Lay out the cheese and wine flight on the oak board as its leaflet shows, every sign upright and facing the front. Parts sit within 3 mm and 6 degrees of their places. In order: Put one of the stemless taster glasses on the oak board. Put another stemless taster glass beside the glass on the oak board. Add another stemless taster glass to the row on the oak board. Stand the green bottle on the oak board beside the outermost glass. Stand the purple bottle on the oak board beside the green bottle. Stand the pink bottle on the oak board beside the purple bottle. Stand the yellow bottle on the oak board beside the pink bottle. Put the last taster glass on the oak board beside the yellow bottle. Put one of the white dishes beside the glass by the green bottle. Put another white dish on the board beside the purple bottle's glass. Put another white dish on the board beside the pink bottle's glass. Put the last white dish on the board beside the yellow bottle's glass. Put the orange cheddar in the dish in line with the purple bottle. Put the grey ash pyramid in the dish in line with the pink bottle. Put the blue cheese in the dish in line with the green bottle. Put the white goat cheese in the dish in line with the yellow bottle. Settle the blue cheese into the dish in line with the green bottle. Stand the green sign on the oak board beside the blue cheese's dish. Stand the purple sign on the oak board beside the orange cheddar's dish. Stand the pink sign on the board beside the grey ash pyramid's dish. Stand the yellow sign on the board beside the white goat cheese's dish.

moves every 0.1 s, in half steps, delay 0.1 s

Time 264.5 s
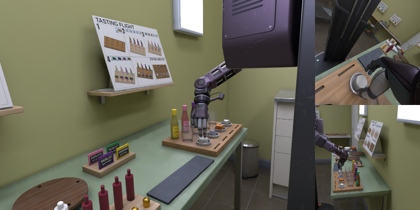C510 R543565444503600499461500408045t513510604i520568605m505568605r492534551l481534546e603485460

R529468536500538500500r500500502
R530476541500542500500
R532482539500542500500r500500502l500500502
R532486539500542500500r500500502
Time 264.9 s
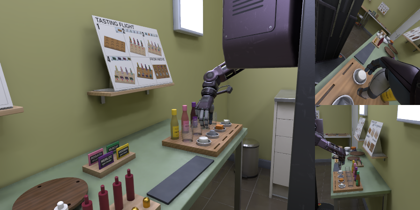C510 R549560451502600498437500422044t513511604i520568605m505568605r492534553l482533549e614481458

R530488541500542500500
R530492541500542500500e544484487
R530494541500542500500r500500501
R530492541501542499500
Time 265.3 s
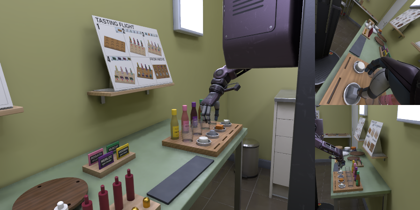C510 R556558461501600497416500446044t513511604i520568605m505568605r492534555l482533550e623479455

R530494541501542499500
R530494541503542500500
R530496541501540501500
R529496539501540501500
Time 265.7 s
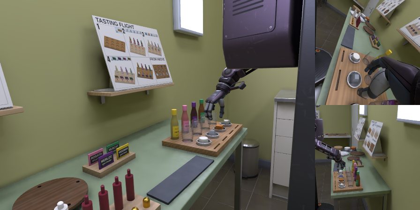C510 R562557468501600497405500469044t513511604i520568605m505568605r492534556l482533550e630477452

R529496539500542500500
R530496541501542499500
R530496541501542499500
R530498541503542500500e518486490
